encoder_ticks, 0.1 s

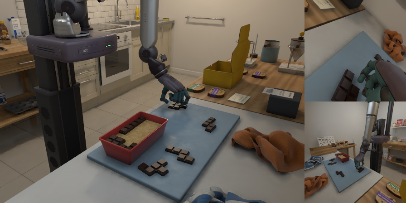R joints -39 59 -11 123 10 -35 15, 428 177 28, 0 0 -100, 98 19 0, 34, tips 15 13 110, 15 80 111, 6 43 75, -10 40 66, -21 39 60. Torso joints 844. Base. Camera 869 -644 450, -51 76 -40, 83 56 1
1604,2715,1927,3443,2163,1648,2221,34,15,13,110,15,80,111,6,43,75,-10,40,66,-21,39,60,844,0,0,2048

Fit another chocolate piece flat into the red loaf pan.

1606,2745,1932,3428,2166,1633,2224,34,15,14,111,15,81,111,6,43,75,-10,40,67,-21,39,60,844,0,0,2048
